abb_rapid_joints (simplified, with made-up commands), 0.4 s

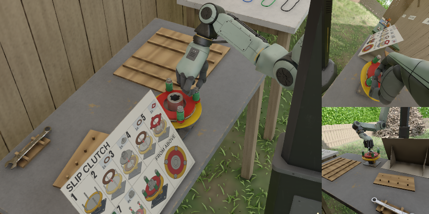R joints -60 16 84 38 -105 -92, 202 448 142, 0 0 -100, -95 32 0, 6, tips 22 37 129, 24 72 131, 8 52 85, -13 48 76. Torso joints 833. Base. Camera -866 82 1149, 66 31 -69, 37 -93 -6
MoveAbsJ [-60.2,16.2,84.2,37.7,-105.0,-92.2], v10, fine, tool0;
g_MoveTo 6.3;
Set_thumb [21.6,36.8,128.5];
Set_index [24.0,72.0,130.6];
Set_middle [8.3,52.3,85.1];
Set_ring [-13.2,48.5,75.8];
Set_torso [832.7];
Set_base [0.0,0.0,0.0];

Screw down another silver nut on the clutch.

MoveAbsJ [-59.8,4.2,99.9,32.0,-85.1,-58.1], v200, fine, tool0;
g_MoveTo 0.0;
Set_thumb [22.7,44.2,126.1];
Set_index [25.0,63.7,126.7];
Set_middle [8.3,52.3,82.4];
Set_ring [-13.2,49.6,72.3];
